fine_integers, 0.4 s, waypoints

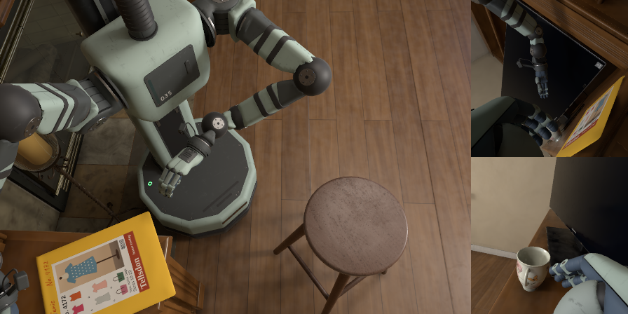R 449 -548 999, 57 30 -77, 51 -86 4, 81, tips 13 -11 103, 18 89 104, 3 90 105, -10 90 102. L 281 -179 851, 17 -73 -67, -18 64 -75, 33, tips 13 -17 104, 18 -62 105, 3 -63 105, -10 -63 102. Camera 716 -238 1768, -37 24 -90, 66 74 -8
44912,-54845,99936,-27175,-7735,-10085,8060,1260,-1063,10320,1775,8899,10427,331,8963,10528,-1046,9013,10229,28080,-17859,85086,-3639,27747,-12490,3332,1283,-1652,10402,1763,-6209,10513,346,-6280,10506,-1043,-6342,10222

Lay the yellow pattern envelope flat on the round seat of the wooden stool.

44911,-54858,99931,-27179,-7739,-10082,8060,1251,-1032,10330,1776,8896,10428,329,8961,10529,-1082,8957,10258,26629,-21682,81351,-3523,26690,-13848,3326,1294,-1621,10407,1760,-6163,10527,347,-6297,10511,-1047,-6283,10218
